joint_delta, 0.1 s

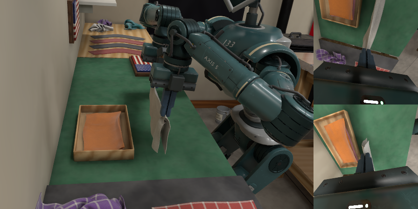R joints 105 -6 -81 86 -82 99 2, 371 117 181, 12 0 -99, -99 -1 -12, 2. L joints 90 71 -63 121 99 -109 -38, 372 306 180, 12 0 -99, -99 0 -12, 2. Torso joints 320. Base. Camera 538 998 535, -18 -89 -43, -98 16 8

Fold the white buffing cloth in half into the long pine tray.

R509520491479476500459498 L527455471461464518498498 B500500500
